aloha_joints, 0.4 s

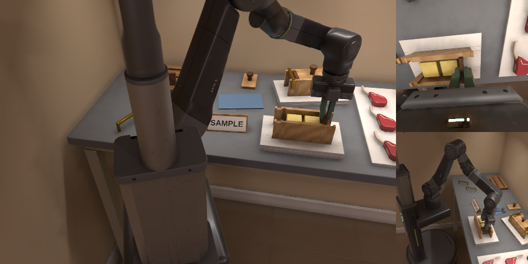R joints 67 37 78 0 65 -44, 203 -512 106, 0 0 -100, -40 -92 0, 9. Torso joints 457. Base. Camera -524 -8 704, 77 -12 -63, -18 -98 -4
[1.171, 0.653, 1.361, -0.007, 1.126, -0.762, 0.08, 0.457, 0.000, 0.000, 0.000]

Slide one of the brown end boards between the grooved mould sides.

[1.171, 0.668, 1.370, -0.007, 1.102, -0.761, 0.00, 0.457, 0.000, 0.000, 0.000]
